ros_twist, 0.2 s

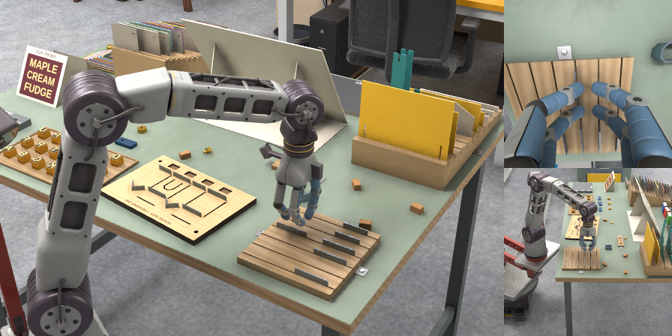R 790 -124 895, -1 1 -100, 91 42 -1, 9, tips 18 -12 146, 18 12 146, -18 13 147, -18 -13 146. Base. Camera 124 -1143 1758, 41 74 -53, 87 -50 -3

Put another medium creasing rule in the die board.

twist: {linear: {x: 0.167, y: -0.232, z: -0.002}, angular: {x: -0.01, y: 0.02, z: 0.07}}
gripper: {position: 0.009}
thumb: {thumb_x: 0.000, thumb_y: 0.000, thumb_z: 0.000}
index: {index_x: 0.000, index_y: 0.000, index_z: 0.000}
middle: {middle_x: 0.000, middle_y: 0.000, middle_z: 0.000}
ring: {ring_x: 0.000, ring_y: 0.000, ring_z: 0.000}
cmd_vel: {linear: {x: 0.000, y: 0.000}, angular: {z: 0.00}}
